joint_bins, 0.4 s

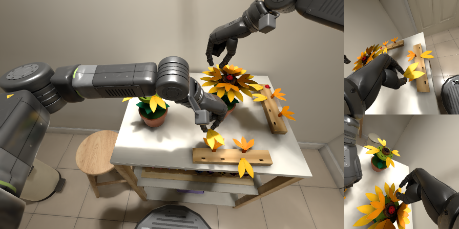R joints 110 35 -101 79 123 -58 -32, 552 -99 1048, 0 0 -100, 34 94 1, 7, tips 15 31 125, 15 62 126, 7 44 74, -10 40 66, -22 40 59. L joints 84 22 -84 112 72 -59 28, 372 -85 945, -9 -5 -99, -42 91 -1, 3, tips 15 -33 124, 16 -57 125, 6 -44 72, -10 -41 64, -21 -39 58. Torso joints 276. Base. Head 5 49. Camera 97 6 1359, 61 5 -79, 8 -100 0

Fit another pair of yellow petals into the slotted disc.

128 128 128 128 128 128 128 18 128 128 128 128 128 128 128 128 128 128 128 128 128 128 128 143 158 143 138 129 109 167 1 128 128 128 128 128 128 128 128 128 128 128 128 128 128 128 128 128 128 128 128 128
